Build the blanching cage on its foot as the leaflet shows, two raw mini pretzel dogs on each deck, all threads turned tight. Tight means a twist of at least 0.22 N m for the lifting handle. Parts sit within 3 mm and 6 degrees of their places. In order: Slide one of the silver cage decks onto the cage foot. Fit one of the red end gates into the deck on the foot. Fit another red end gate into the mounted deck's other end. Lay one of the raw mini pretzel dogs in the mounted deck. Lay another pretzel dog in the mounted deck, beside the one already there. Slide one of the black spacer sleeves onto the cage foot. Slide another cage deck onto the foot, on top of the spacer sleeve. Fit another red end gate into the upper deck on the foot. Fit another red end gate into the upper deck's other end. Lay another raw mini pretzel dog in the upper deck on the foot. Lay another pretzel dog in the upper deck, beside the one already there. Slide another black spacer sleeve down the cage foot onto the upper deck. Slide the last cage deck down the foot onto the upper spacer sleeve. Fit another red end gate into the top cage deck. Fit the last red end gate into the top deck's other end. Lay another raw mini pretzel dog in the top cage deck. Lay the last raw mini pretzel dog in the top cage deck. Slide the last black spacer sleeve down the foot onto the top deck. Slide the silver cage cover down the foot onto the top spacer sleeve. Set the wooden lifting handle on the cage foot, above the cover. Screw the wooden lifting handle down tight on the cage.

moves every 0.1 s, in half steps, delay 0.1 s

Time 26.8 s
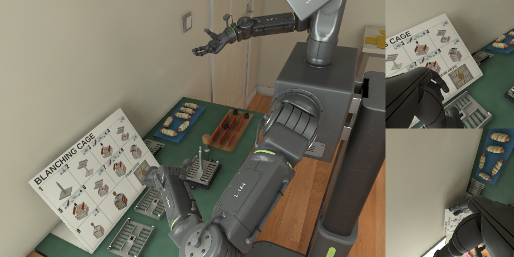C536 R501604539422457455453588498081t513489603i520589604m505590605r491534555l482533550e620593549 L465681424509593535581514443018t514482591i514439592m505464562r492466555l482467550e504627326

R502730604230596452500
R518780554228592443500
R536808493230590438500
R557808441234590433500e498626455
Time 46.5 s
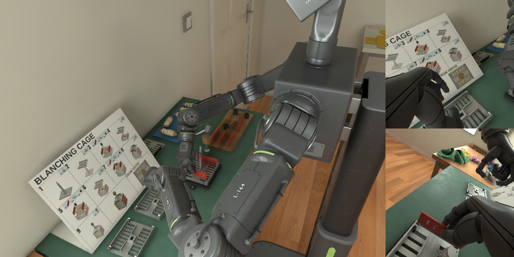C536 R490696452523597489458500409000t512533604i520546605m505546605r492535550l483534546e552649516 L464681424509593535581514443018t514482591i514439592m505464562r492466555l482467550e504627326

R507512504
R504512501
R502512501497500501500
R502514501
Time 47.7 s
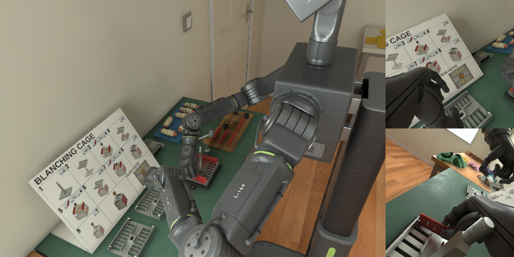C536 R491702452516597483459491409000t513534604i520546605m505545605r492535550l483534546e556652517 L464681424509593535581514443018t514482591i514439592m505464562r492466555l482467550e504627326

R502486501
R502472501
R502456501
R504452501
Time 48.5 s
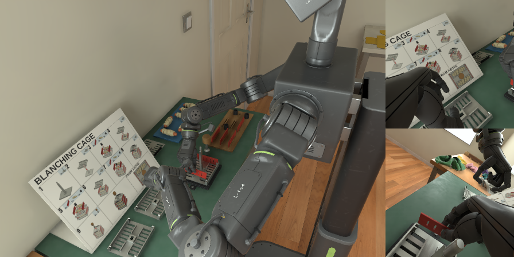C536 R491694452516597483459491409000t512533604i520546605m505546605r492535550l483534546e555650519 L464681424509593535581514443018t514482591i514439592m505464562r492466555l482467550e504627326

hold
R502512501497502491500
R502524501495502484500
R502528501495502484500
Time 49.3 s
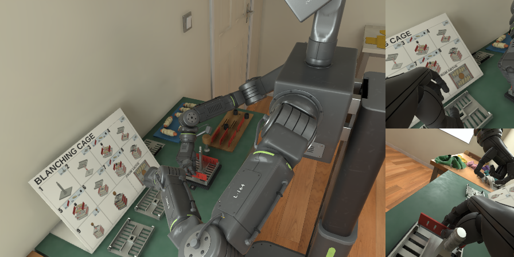C536 R491698452524595480457492410000t512533604i520546605m505546605r492535550l483534546e554651516 L464681424509593535581514443018t514482591i514439592m505464562r492466555l482467550e504627326

R502514501
R502514501
R504512501500498500500
R504510501
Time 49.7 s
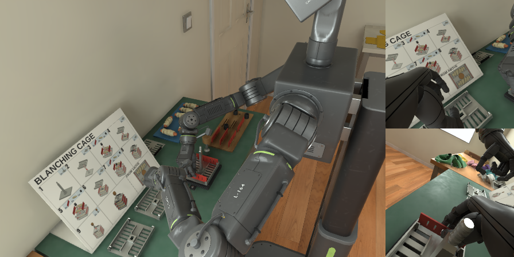C536 R491701452524595480457492410000t512533604i520546605m505546605r492535550l483534546e554652515 L464681424509593535581514443018t514482591i514439592m505464562r492466555l482467550e504627326

R504508499
R504504499500498500500
hold
hold
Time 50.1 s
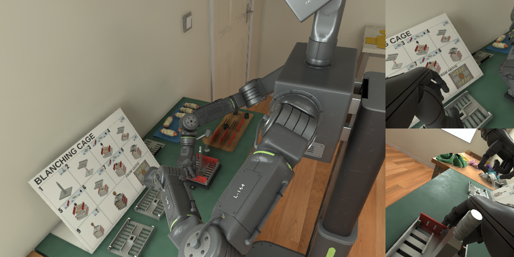C536 R491702452524595481458492410000t512533604i520546605m505546605r492535550l483534546e554652515 L464681424509593535581514443018t514482591i514439592m505464562r492466555l482467550e504627326

hold
R502498501t500504499i500498499m500498499
R502496501t500501500i500499500m500499500
Rt500499500i500501500m500501500
R502492501t500499500i500502500m500502500
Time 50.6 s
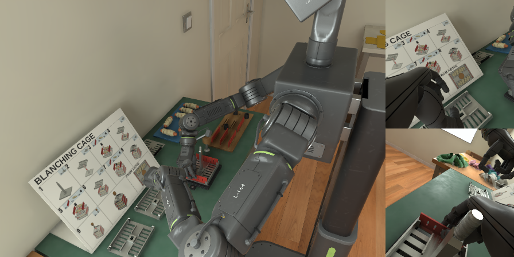C536 R491702452525595481458492409000t512533605i521546605m505546605r492535550l483534546e553652514 L464681424509593535581514443018t514482591i514439592m505464562r492466555l482467550e504627326

R502484501t500498500i500502500m500502500
R501472504500502500500t500498500i500503500m500503500
R490460518500510500500t500494500i500505500m500506500r500500501l500500501
R479454539499524502500r500500502
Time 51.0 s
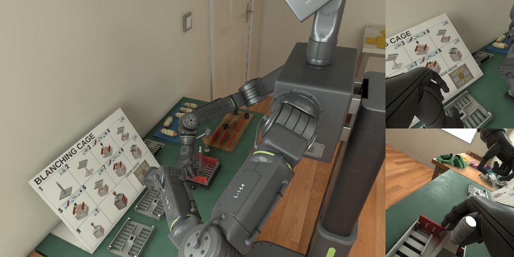C536 R491700452524595481458492410005t512531605i521548605m505548605r492535550l483534546e553651515 L464681424509593535581514443018t514482591i514439592m505464562r492466555l482467550e504627326

R473460577497542501500r500500503l500500501
R473472615497558501500l500500501
R482484641497570503500i499501500l500500501e575486573
R491492653497578503500r500500502l500500501e590484573
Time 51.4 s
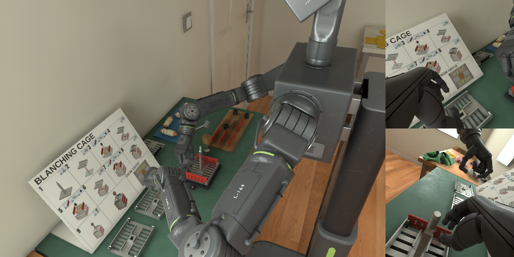C536 R487694461520595476443492419014t512526605i521553605m506553605r492534553l482534547e557649521 L464681424509593535581514443018t514482591i514439592m505464562r492466555l482467550e504627326

R503496654496582505500l500500501
R509496654496582505500l500500501
R517496648496578505500r500500501
R521494641499570504500
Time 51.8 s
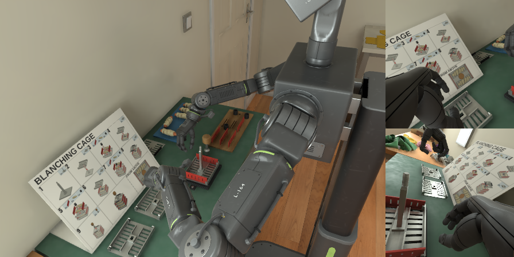C536 R485693485506595469414489450015t512526605i520553605m506553605r492534554l482534549e572647532 L464681424509593535581514443018t514482591i514439592m505464562r492466555l482467550e504627326

R521498624499558504500r500499501l500499501
R517500602499544502500
R512502567499528502500
hold
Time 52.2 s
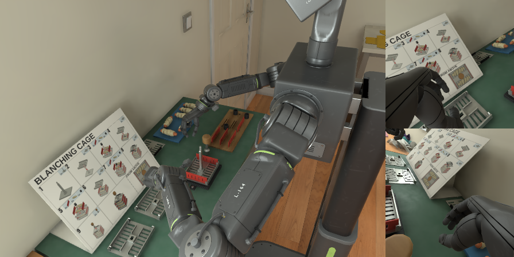C536 R487693506493594467402487482015t512526605i520553605m506553605r492534555l482533550e585644538 L465681424509593535581514443018t514482591i514439592m505464562r492466555l482467550e504627326

hold
hold
hold
hold
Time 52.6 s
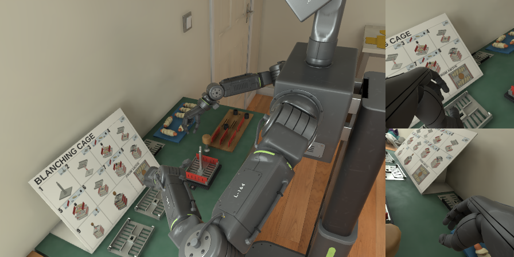C536 R488693510491594468402487488015t512526605i520553605m506553605r492533556l482533550e587644539 L464681424509593535581514443018t514482591i514439592m505464562r492466555l482467550e504627326

hold
R501498498
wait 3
R503500499
hold
hold
Rt500499500i500502500m500499499
Rt500491501i500510502m499494495
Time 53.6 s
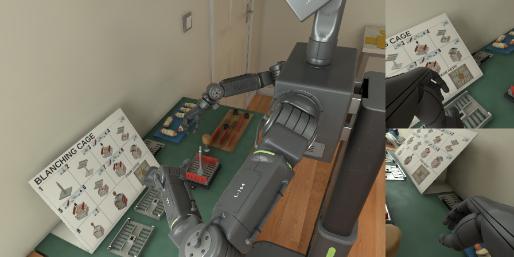C536 R488693510491594468402487488015t512526605i520553605m506553605r492533556l482533550e587644539 L464681424509593535581514443018t514482591i514439592m505464562r492466555l482467550e504627326

Rt500479502i498523502m499485480
Rt500470500i495529499m499486468
Rt500473497i495524496m501492468
Ri495513497m501499480
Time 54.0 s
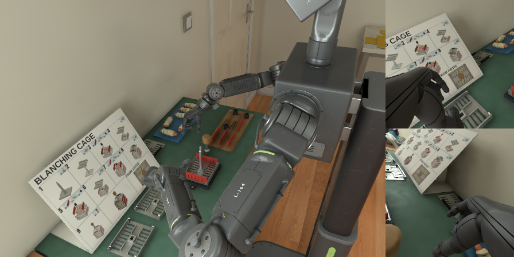C536 R488693510491594468402487488045t512502606i516580607m504537578r492533556l482533550e587644539 L464681424509593535581514443018t514482591i514439592m505464562r492466555l482467550e504627326

Ri497506498m501500491
Rm500499495
hold
hold
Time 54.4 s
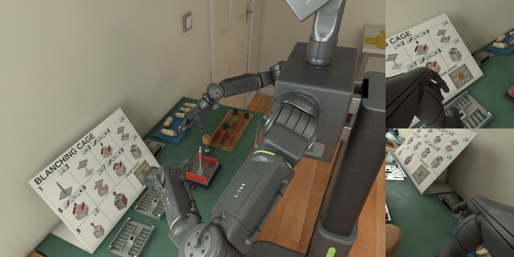C536 R488693510491594468402487488060t512490603i513589604m505537563r492533556l482533550e587644539 L464681424509593535581514443018t514482591i514439592m505464562r492466555l482467550e504627326

R501500536499518502500t501510502i500495502
R499502573499536502500t501516502i500489502
R500506611501556504500t500515501i500489501
R498508630501570504500t500510500i500489500
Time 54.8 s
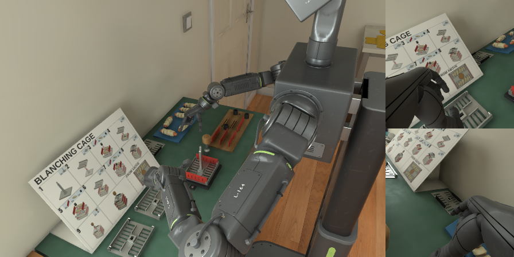C536 R487693516487594469401486499045t513501605i513581606m505536562r492533556l482533550e588643539 L464681424509593535581514443018t514482591i514439592m505464562r492466555l482467550e504627326

R500508637501576504500t500509500i500490500
R498506636503576505500i500488500
R497504621503566505500t500505500i500496500
R497504600503552503500i500496500
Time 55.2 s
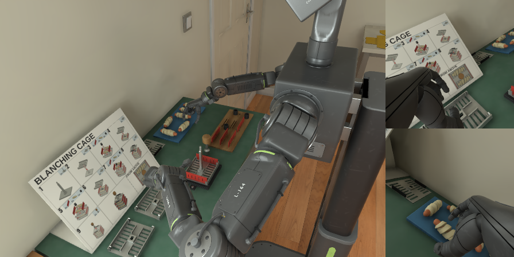C536 R486695537475594476408484536028t513512605i513567606m505536562r492533556l482533550e593645538 L465681424509593535581514443018t514482591i514439592m505464562r492466555l482467550e504627326

R499502567503534503500t500502500i500497500
Ri500495500
R502500513502508501500t500505499i500492499m500500498r500500498l500500498
R501500503t500501500i500500499m500501500r499500500l501500500
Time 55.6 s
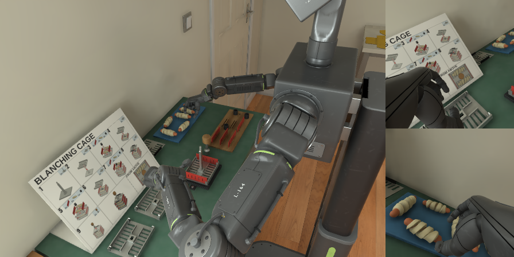C536 R486695548470594482417483552023t513514605i513564606m505536562r492533556l482533550e593647536 L464681424509593535581514443018t514482591i514439592m505464562r492466555l482467550e504627326

Ri500502500m500500501l500500501
Rt500498500r500500501
R499500497
R482516484
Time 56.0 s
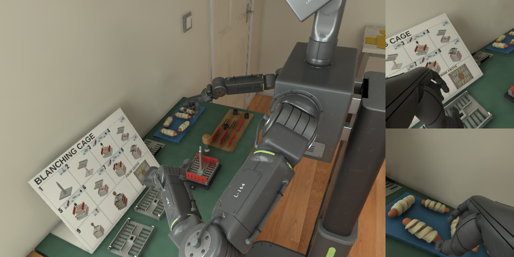C536 R486695548470594483417483553023t513515605i513564605m505536562r492533556l482533550e593648536 L464681424509593535581514443018t514482591i514439592m505464562r492466555l482467550e504627326

R465532472
R464544469
R474546477
R489542488
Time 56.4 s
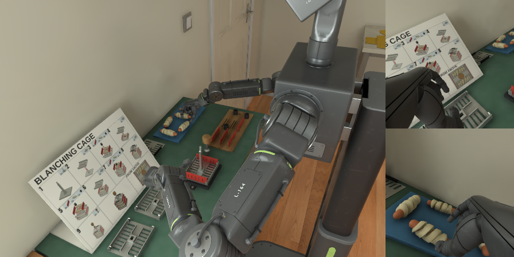C536 R481700545470594483417483553024t513514604i513564605m505536563r492533556l482533550e589651533 L464681424509593535581514443018t514482591i514439592m505464562r492466555l482467550e504627326

R497536495
R503526499
hold
hold
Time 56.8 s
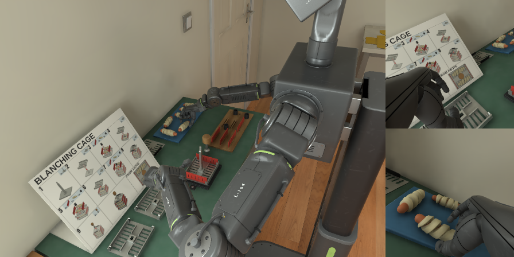C536 R480706544470594483417483553024t513514604i513564605m505536563r492533556l482533550e586653530 L465681424509593535581514443018t514482591i514439592m505464562r492466555l482467550e504627326

hold
hold
Rt500504500i500497500
Rt500506500i500495500
Ri500495500
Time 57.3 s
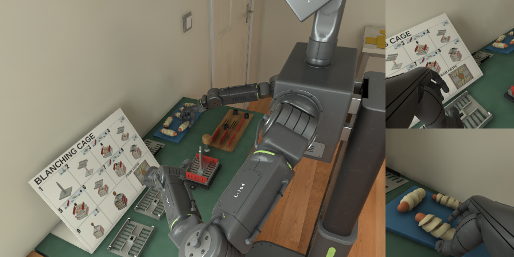C536 R480706544470594483417483553021t513516605i513563605m505536563r492533556l482533550e586654530 L464681424509593535581514443018t514482591i514439592m505464562r492466555l482467550e504627326

Rt500505500i500495500
Rt500504500i500495500
Rt500504500i500495500
Rt500502499i500497499
Rt501507498i501493498m500500498r500501498l501500499
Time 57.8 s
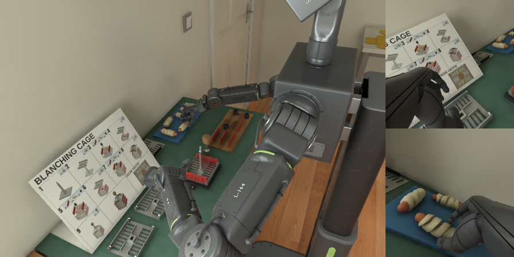C536 R480706544470594483417483553014t513521605i513558606m505536562r492533556l482533550e586654530 L464681424509593535581514443018t514482591i514439592m505464562r492466555l482467550e504627326

Rt501511497i502489497m500500497r500500497l501500498
Rt501512497
R501496498i501488497m500500497r500500498l501500498
R501480496m500500497r500500498l500500498
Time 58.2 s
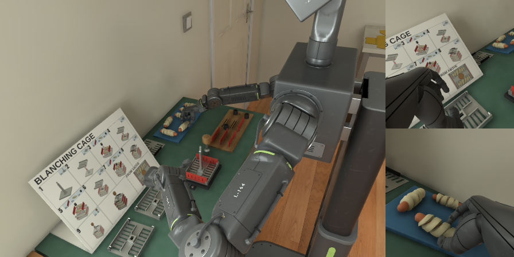C536 R480706544470594483417483553012t513522604i514557605m505536560r492534553l482533549e586654530 L464681424509593535581514443018t514482591i514439592m505464562r492466555l482467550e504627326

R502462486r500500498
R506448456500498500500m500500497r500500498l500500498
R511444420500496500500
R516450385500494500500m500500497r500500498l500501498e524516485
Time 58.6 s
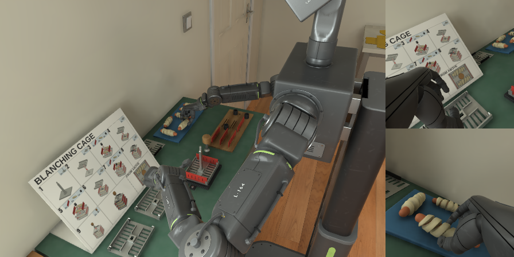C536 R480702542470594483417483553012t513522604i513557605m505536557r492534551l482533546e587653531 L464681424509593535581514443018t514482591i514439592m505464562r492466555l482467550e504627326

R520456368499494502500
R520464359500492500500
R522470356500492500500m500501499r500501499l500501498
R522472356498490499500
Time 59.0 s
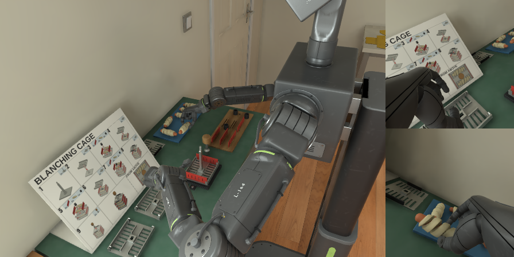C536 R482695523470594482415482550012t513522604i513556605m505536554r492533549l482534545e591657527 L464681424509593535581514443018t514482591i514439592m505464562r492466555l482467550e504627326

R522474354497490501500
R524478354497490501500r499501499
R526484355500492500500e491538443
R527494357500492500500
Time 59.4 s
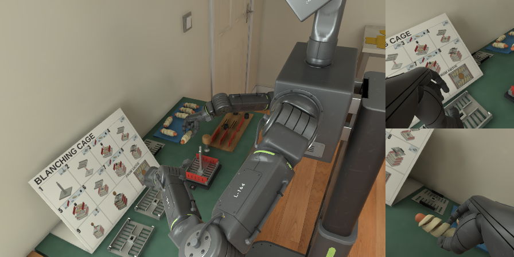C536 R486691500471594481413483546013t513522604i513556605m505537553r492535548l482535543e592663520 L464681424509593535581514443018t514482591i514439592m505464562r492466555l482467550e504627326

R530508363500492500500
R530524381
R528534406
R519528441
